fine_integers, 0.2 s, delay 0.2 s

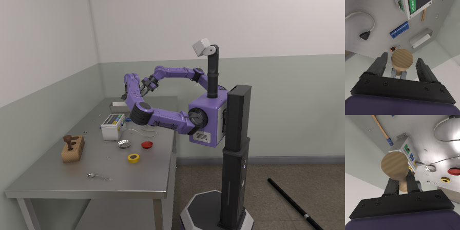R 553 66 235, 45 61 -65, -82 0 -57, 23. L 546 130 246, 47 -57 -68, 82 0 57, 78. Base. Camera -412 1219 677, 48 -79 -38, -86 -51 -4
55260,6565,23507,-17758,14255,448,2310,54563,12955,24596,17893,14678,69,7755,0,0,0

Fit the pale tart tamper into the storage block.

55165,6562,23596,-17753,14243,453,20,55183,12185,23609,17853,14662,79,7755,-2,-1,2
